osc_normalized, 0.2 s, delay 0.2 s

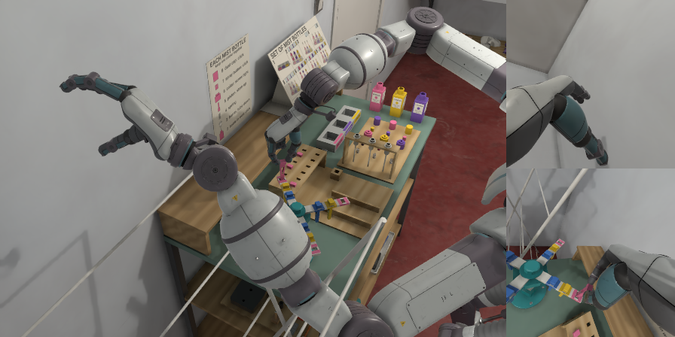R 739 155 283, -1 0 -100, 69 73 0, 6, tips 22 39 153, 24 75 154, 9 55 79. L 865 667 702, 91 37 -18, -20 0 -98, 119, tips 21 14 152, 30 -130 154, 6 -130 154. Camera 232 1080 1158, 42 -63 -65, -85 -53 -4

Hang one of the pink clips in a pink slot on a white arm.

[-0.001, 0.003, -0.131, 0.000, 0.000, 0.000, 1.00, 0.000, 0.000, 0.000, 0.000, 0.000, 0.000, 0.000, 0.000, 0.000, 0.000, 0.000, 0.000, 0.000, 0.000, 0.000, -1.00, 0.000, 0.000, 0.000, 0.000, 0.000, 0.000, 0.000, 0.000, 0.000]
